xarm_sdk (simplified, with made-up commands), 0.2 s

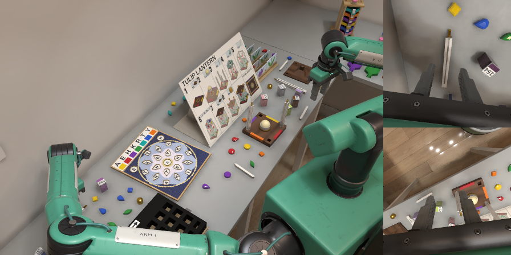R 403 -389 264, -1 0 -100, 0 100 0, 41. L 650 491 94, -4 15 -99, -98 -22 1, 40. Base. Camera -142 580 1176, 55 -41 -73, -60 -80 -1
right.set_servo_cartesian([403.4, -388.6, 263.6, -179.9, -0.3, -180.0])
right.set_gripper_position(313)
left.set_servo_cartesian([649.7, 490.5, 94.3, 179.6, 9.1, -77.3])
left.set_gripper_position(310)
base.move(0.0, 0.0, 0.0)

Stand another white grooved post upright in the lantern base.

right.set_servo_cartesian([403.3, -388.6, 263.6, -180.0, -0.3, -180.0])
left.set_servo_cartesian([649.5, 491.4, 92.3, 179.6, 10.0, -76.9])
left.set_gripper_position(163)
base.move(0.0, -0.2, 0.0)
